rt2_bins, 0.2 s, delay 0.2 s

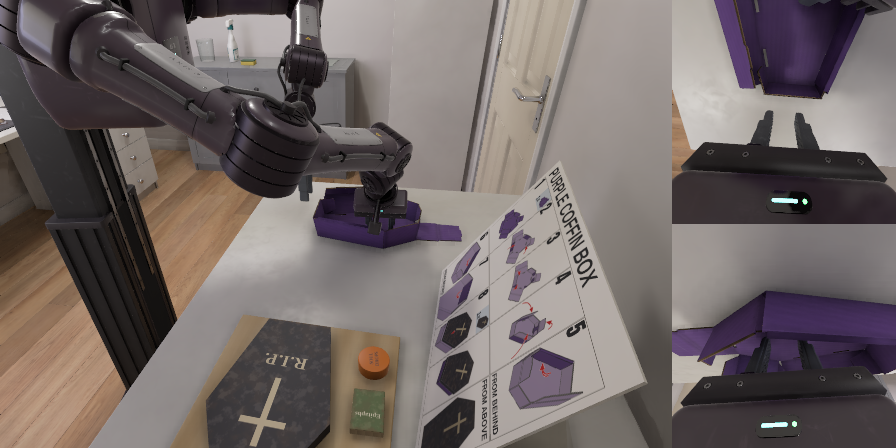R 509 33 818, 9 48 -87, -99 17 -1, 38. L 336 86 883, 1 0 -100, -19 -98 -1, 30. Base. Camera 388 -748 1320, 2 84 -54, 100 -3 -2

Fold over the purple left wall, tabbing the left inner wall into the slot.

0 128 128 128 128 128 128 166 144 140 142 128 128 135 161 128 128 128
